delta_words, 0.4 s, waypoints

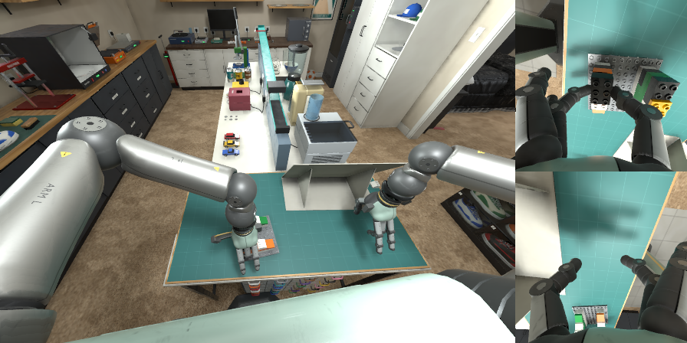R 381 586 266, 0 100 0, 23 0 -97, 59, tips 0 -39 145, 23 102 129, 0 38 146, -23 102 129. L -41 619 196, 0 100 -2, -22 2 98, 24, tips 0 22 144, 23 -78 145, 0 -20 146, -23 -78 145. Base. Camera 718, 0 76 65, 100 0 0

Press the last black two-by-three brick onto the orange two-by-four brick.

R near 1 open 1t500499500i500499501m500500500r500500500 L left 1 down 9 away 1 tipaway 0 close 15t500471486i500500500m500544474r500500500 B500500500
